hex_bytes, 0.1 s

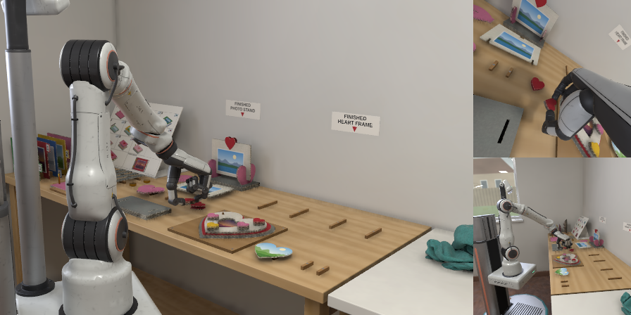R -134 493 1577, 3 100 1, 83 -3 56, 16, tips 24 40 154, 25 92 156, 9 62 92, -14 58 82, -31 58 75. Base. Camera 1310, 0 21 98, 100 -1 0

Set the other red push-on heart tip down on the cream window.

7C781E7F080C7F370BFE780080080080080080080080C7E98068107FB7FB8097F4800800800
